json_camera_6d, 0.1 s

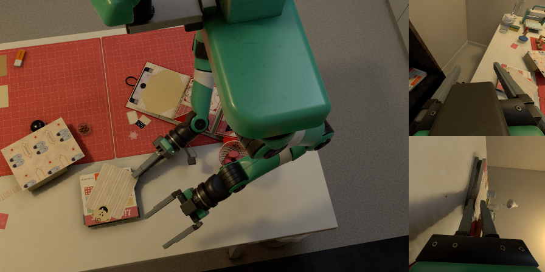R -203 118 1583, -75 67 -2, -16 -21 -97, 16. L -120 244 1362, -79 58 22, -56 -82 15, 80. Base. Camera 1554, 4 -37 -93
{"right": {"position": [-0.203, 0.118, 1.583], "rotation": [0.647, 0.717, -0.259, -0.160, -0.205, -0.966], "gripper": 0.016}, "left": {"position": [-0.120, 0.244, 1.362], "rotation": [-0.271, 0.003, -0.962, -0.557, -0.816, 0.155], "gripper": 0.080}, "base": [0.000, 0.000, 0.000]}

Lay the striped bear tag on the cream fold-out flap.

{"right": {"position": [-0.203, 0.118, 1.583], "rotation": [0.646, 0.718, -0.260, -0.160, -0.205, -0.966], "gripper": 0.000}, "left": {"position": [-0.120, 0.244, 1.362], "rotation": [-0.272, 0.002, -0.962, -0.557, -0.816, 0.155], "gripper": 0.080}, "base": [0.000, 0.000, 0.000]}
